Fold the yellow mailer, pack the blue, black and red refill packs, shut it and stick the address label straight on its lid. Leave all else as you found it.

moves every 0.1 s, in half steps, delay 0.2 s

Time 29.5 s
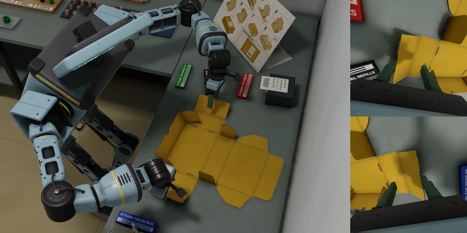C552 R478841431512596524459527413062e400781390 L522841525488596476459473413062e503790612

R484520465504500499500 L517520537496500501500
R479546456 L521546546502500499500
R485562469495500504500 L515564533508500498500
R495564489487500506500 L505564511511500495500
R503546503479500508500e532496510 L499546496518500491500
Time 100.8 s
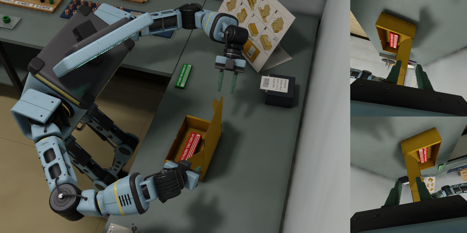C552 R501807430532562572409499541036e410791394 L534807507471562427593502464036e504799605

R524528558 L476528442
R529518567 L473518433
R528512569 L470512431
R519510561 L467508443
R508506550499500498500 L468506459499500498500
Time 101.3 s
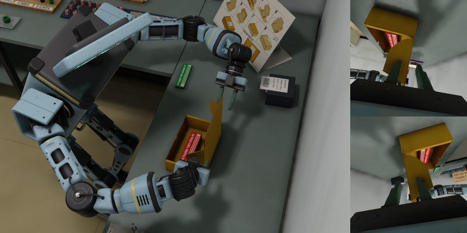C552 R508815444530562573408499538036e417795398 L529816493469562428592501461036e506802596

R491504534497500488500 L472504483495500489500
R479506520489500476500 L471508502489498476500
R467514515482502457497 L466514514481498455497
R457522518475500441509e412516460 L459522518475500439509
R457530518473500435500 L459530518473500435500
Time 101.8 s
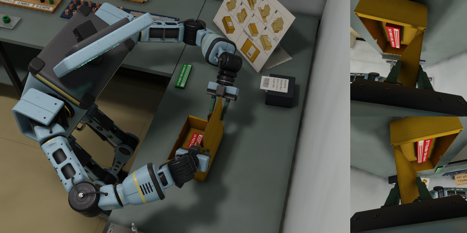C552 R507817454538561569409514538037e410797394 L520818487478561424592486462037e504805601

R463534515475500439500 L465534516475500439500
R468536513475500441500 L470536512475500441500
R474536511476500444500 L475536509476500444500
R478534510480498450500e452548501 L479534508480500450500
R488522508486498466500e471546506 L489522505486500466500
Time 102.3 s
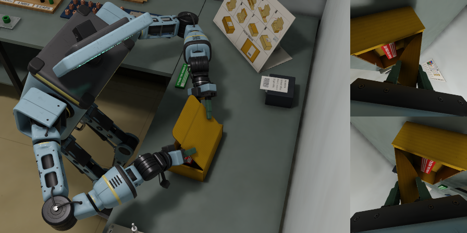C552 R497825458571544555434570528036e390804388 L510826491510544411565430473036e495814618

R497510503
L502502499
hold
R502500499500500500536 L501500498500500500490
R505490496 L499492490500500500490
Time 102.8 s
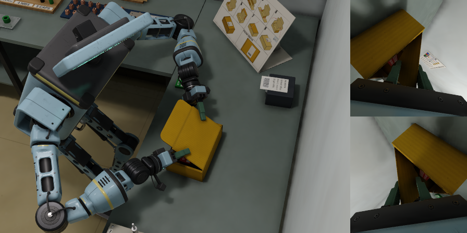C552 R494829459578534553450584521036e386810389 L507830492517534407550416479036e492819621

R510478491500502500500 L497484480500500500490
R496472478 L497486482500500500490
R471472464 L500494492500500500490
R448470446 L500500500500500500491
R436470433 L500502500500500500491
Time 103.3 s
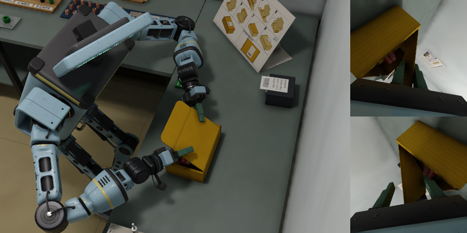C552 R494825456578534552450584521073e382806387 L507827489517534407550416479017e494819618

R451462451499504511500 L500502500500500500495
R482454486497508526500
R501450504495512533500e532460495
R506452513492516540500
R512454536491522550500
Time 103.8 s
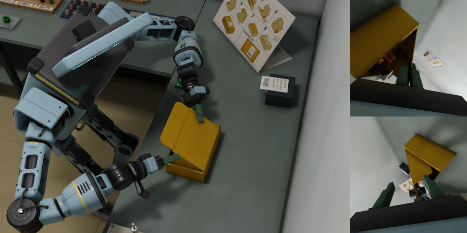C552 R483814445576544548441578522072e373794385 L507827489517533407550416479007e494819618

R521462559489526559500
R527476575488526560500
R529488588488526560500
R528492592487524558500e653426588 Le500500500
R528494594489520551500e632434600
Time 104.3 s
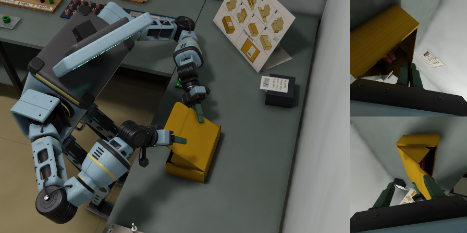C552 R487804460552580528416543532072e410779394 L507827489517533407550416479007e494819618

R533500595493514533500
R528512586496508514500
R500530554495506495500
R477542523493506483500
R475548507493504481500 L500502500
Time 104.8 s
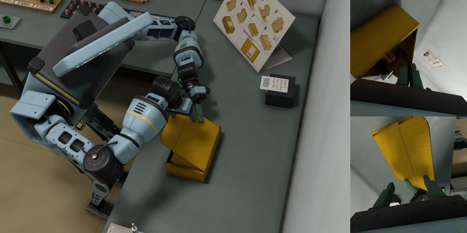C552 R494805484527595515411518543072e434770415 L507827489517533407550416479007e494819618

R484552502493502483500
R496556499495502489500 L502496499499498504500
R507556494 L500494500500500508500
R520550490
R529546486501498504500e504520501
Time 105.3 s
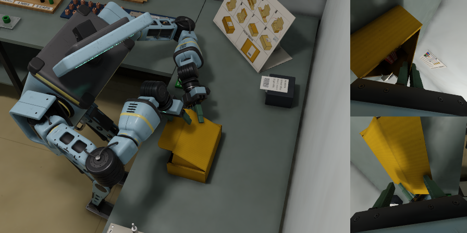C552 R490818486540591509417533545072e433775412 L507828489517535408551417478008e494818618

R537542483506494515500 L498496501499500502500
R537536485510494520500 L498498501
R530534488506496513500 L496502501498500499500
R516530491501498502500 L492506502495500495500
R505528495498500494500 L490510503494502493500
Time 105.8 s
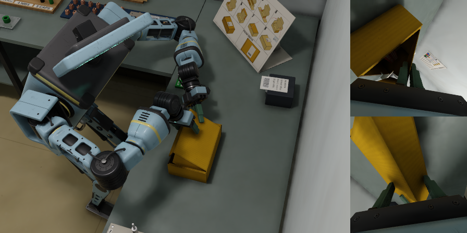C552 R498828483530594515413521544073e435781414 L508828489517535408552417478007e494819618

R499528496498502494500 L488512503495502491500
R496522499 L490514503496502493500
R494516500 L490512503495502495500e492508508
L492510502
R498510499502500506497
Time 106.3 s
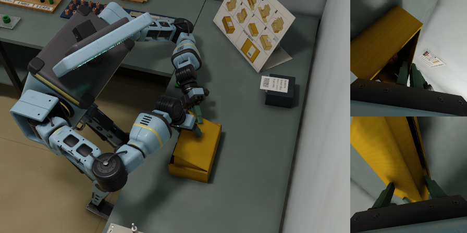C552 R499832483534593513414526543074e435782413 L506830490520530407544412481008e491823619

L496506501501500504500
hold
hold
hold
L496504499501490504522
L494502502501480504500
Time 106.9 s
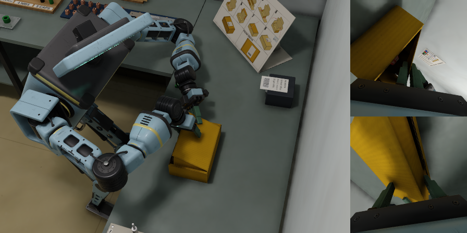C552 R498832483533593513413525543074e435782413 L506831490520528406542411482008e491823619

L495492526501484502500
L497482557
L505480578
R498506499504498505500 L520486586502496501500
R493504496508484523500 L558496590513480503500
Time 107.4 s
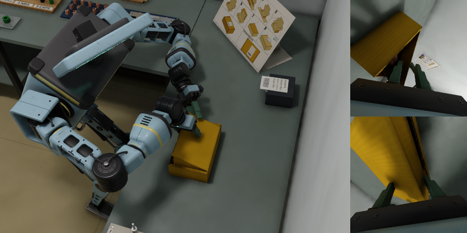C552 R498832483533593513413525543074e435783413 L505828498529529409545412486030e486823628

R486502494515472537500 L593502588525462501500e489442543
R488508495515476539500 L608504590532454502500
R491514498513484532500 L609504592532452503500
R494518500509492525500 L605504595532452503500
R496520499505494519500 L604502596534452503500
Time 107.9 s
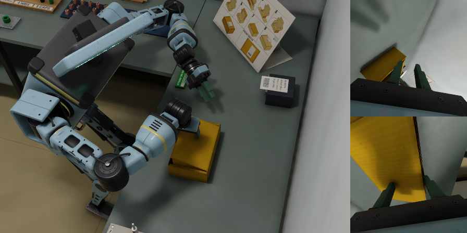C552 R496833482508597524404500530071e437785415 L525827523552546428551416483030e482809639

R498518499503496512500 L605502595534450503500
R500514500 L604506589532452502500e525494477
L603526565523464502500
L597544535517476501500
L561536512
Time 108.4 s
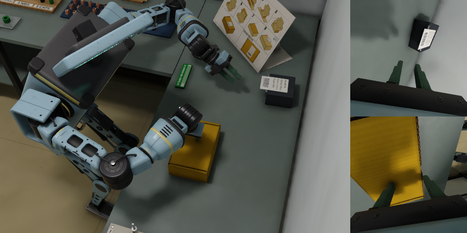C552 R496836482496596527404489526071e438788417 L554829548573563472561422484030e487807635

L521514500504496499500
hold
L499500498
L502502499
L509504495
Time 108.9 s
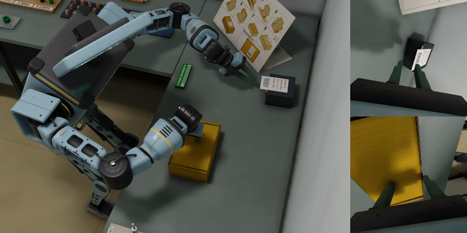C552 R496836482497596527404489526071e438788417 L565835551574564482562423485030e490809631

L519508493500502500500
L528512490
L534512488
L539510489
L540508489
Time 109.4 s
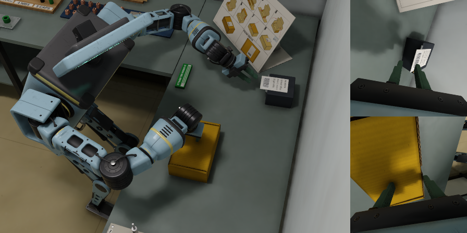C552 R496836482497596527404489526071e438788417 L570836549574564481562423484030e492811627

L535506490
L525502493
L512500497
hold
hold
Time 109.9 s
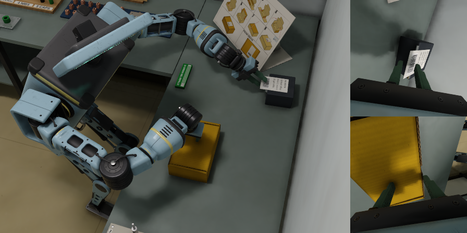C552 R496836482497596527404489526071e438788417 L578838547574564481562423484030e494812622

hold
hold
hold
L502500501
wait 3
L500500500498500501470
L500498500
L504492499
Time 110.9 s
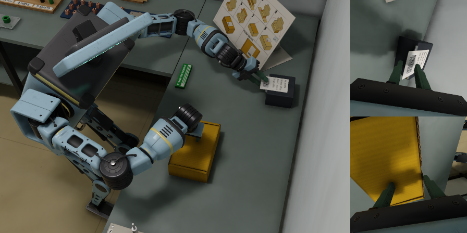C552 R496836482497596527404489526071e438788417 L579838547574564481562423484030e494812622

L506484498
R500506500 L512488497
L508498498
L510490497
L513476496
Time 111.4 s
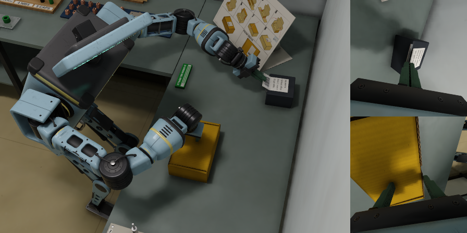C552 R495836482497596527404489526071e438788417 L579833547575563481561422485000e495811621

L519456495
L525438493
L522422490500502500500
L508408485
L469432465
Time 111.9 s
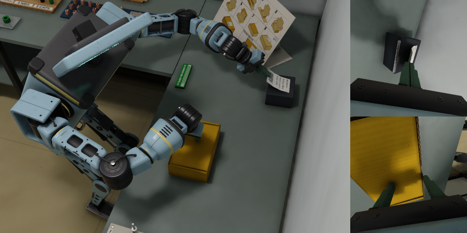C552 R495836482497596527404489526071e438788417 L584822546574564481562423484000e499806617

L432470442
L416492430
R500504500 L414500431
R500494500 L412504431500502500500
R501478496 L410504432
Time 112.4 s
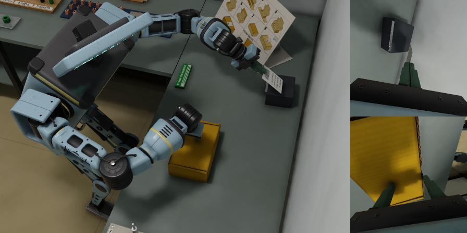C552 R495836482497596527404489526071e438788417 L570810532574564480562423484000e502804610

R508454477 L410502432
R514440444496500499500 L412502431500502500500e514496444
R513454374470502496500 L412502429e517468448
R506478313446502494500 L410502430e518442445
R496490316459502495500 L410500430501502502500e516430437
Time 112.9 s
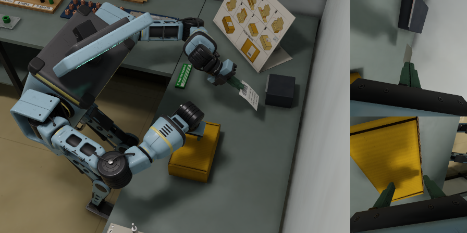C552 R497826472497597523404491527071e436781414 L545811513574564479561423483000e506802596

R491498357 L410502430e510424433
R494502421 L409502428499502502500e503420422
R499502475 L409500428498502501500e495414414
Re500498500 L410502432e482410407
L414500429501502502500e471418402
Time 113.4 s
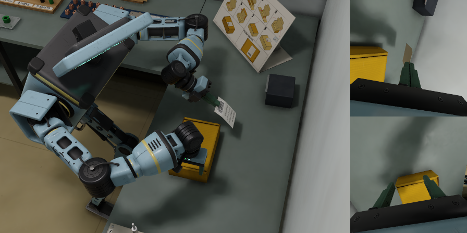C552 R497825436500600500404500529071e427778405 L520811494574564478561423482000e508781576

L428506414e465448398
L447514413e467486405
R502498499 L472506444
L491504482
hold
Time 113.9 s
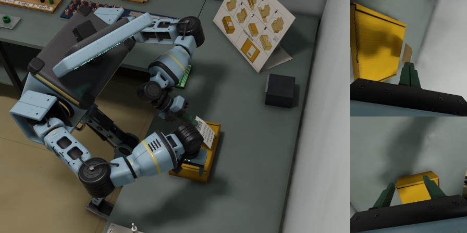C552 R497825436500600500404500529071e427777406 L501813473573564478561423481000e500770551

hold
R500500500500498500460 L500510500
R498500499500498500460 L500520500500498500500
R500500500500498500460 L499526502
R501500502500500500473 L497528503
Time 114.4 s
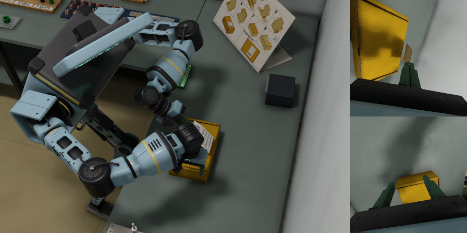C552 R497825436500600500404500528062e426777406 L501814472573564478562423481000e500771551

R503500510 L487528504
R506502521 L477528506e495500489
R513504546 L473532508e492490488
R521506569 L473538508e494498487
R529510588 L477542506e496514485
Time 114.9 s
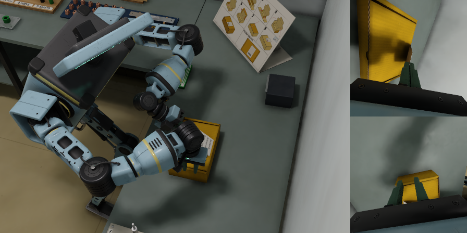C552 R498825440500600500404500528028e429777408 L497822473574564479562423482000e499772548

R532516599 L483542505e498518486
R530526600 L488534503e497520490
R527530590 L492522502
R520536565 L496510501
R510540537
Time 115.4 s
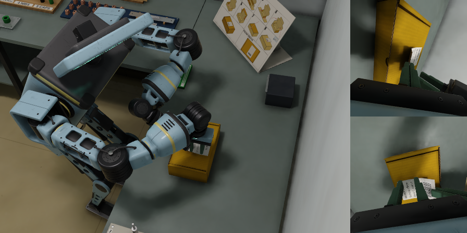C552 R505830465500600500404500528028e443779424 L492832475574564479562423482000e499777545

R504536515
R501530504
R500516500
R499512498
hold
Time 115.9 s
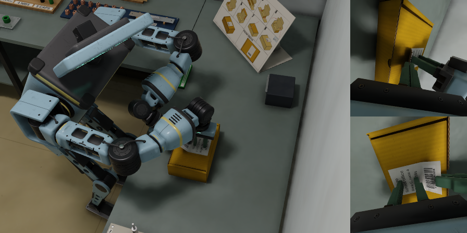C552 R508837473500600500404500528028e445783427 L492833475574564479562424482000e499777545

hold
L500498500498500501520
L500496500
L492494502e498486499
L481492505e493478491
L470488511500502500500e486468487
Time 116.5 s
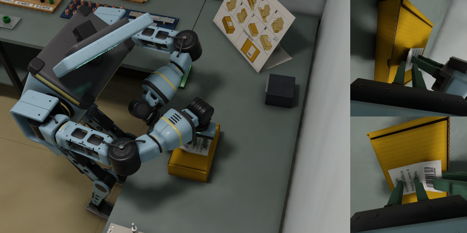C552 R508837473500600500404500528028e445783427 L492833475573564479562423482020e499776545

R498508499 L473488522e486450496
R494490500 L493480558503504503500e504444538
R484472502 L519470592507506509500e528452592
R468464511 L536468608513508515500e539462632
R452478515 L544468606517512522500e535482654
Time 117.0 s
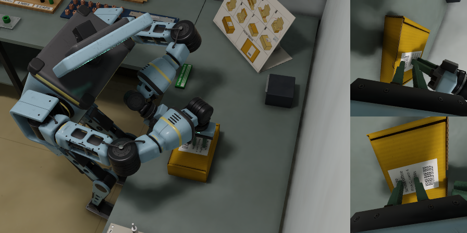C552 R506835473500600500404500528028e444781426 L489828487571567478563426479020e499764553

R463506510 L552470598524520533500e526500674
R481528505 L559472594532526541500e507504668
R494534502 L563470592533528545500e490504644
R498528499 L557470584531526543500e485508604
R499516498 L535480550520518528500e490504553
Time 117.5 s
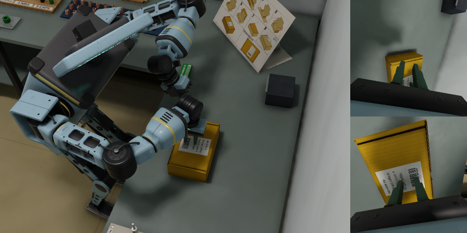C552 R499837475500600500404500528028e442782422 L503819515542590486576457451020e503762597

R500506500
R500492500
R500480500 L500502500
R500480500 L501500502
hold
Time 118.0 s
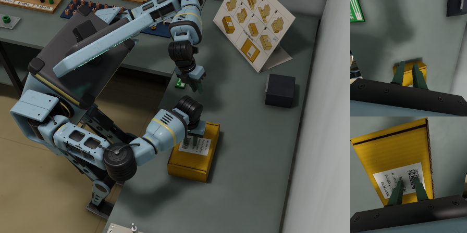C552 R499836475500600500404500528028e442781422 L508817521529595491576471442020e502763604

hold
hold
hold
R492454471499498498540 L500500500500500500540
R481414441497496497540 L500500500500500500540
R470422413495488489540 L498500499500500500540
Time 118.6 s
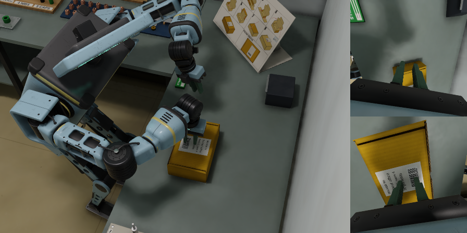C552 R498831473500600500404500528028e440779421 L508817521530595491576471442021e502763604

R460454395491478484527e419476419 L498500499500500500535
R457474383490472478500e406486416
R455482384487470477500e394496419
R455486384487470477500e386508426
R460486393490472478500e388510440
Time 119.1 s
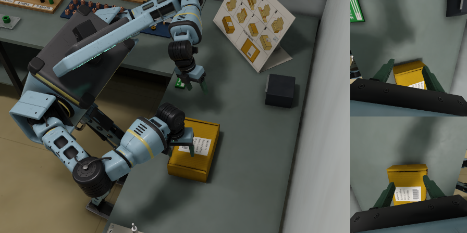C552 R488818444518598493402519507070e418773400 L507817521530595491576471442070e502763603

R473492435492482488500e431508467
R490498480497494497500
hold
R502502501 L502502501
hold
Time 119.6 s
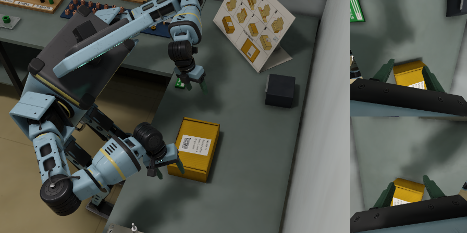C552 R482816429530595491405529492070e402775391 L507816521530595491576471442070e502763603

hold
hold
L500500500
L499500498
hold
hold
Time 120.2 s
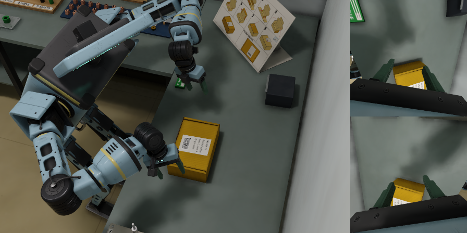C552 R482816429530595491405529492070e402775391 L508816521530595491576471442070e502763603

hold
hold
hold
hold
hold
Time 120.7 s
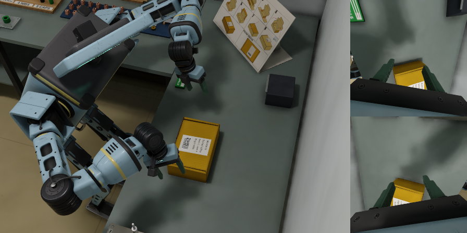C552 R482816429530595491405529492070e402775391 L507816521530595491576471442070e502763603

hold
hold
hold
hold
hold
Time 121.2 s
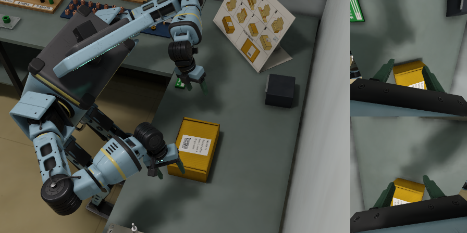C552 R482816429530595491405529492070e402775391 L507816521530595491576471442070e502763603

done
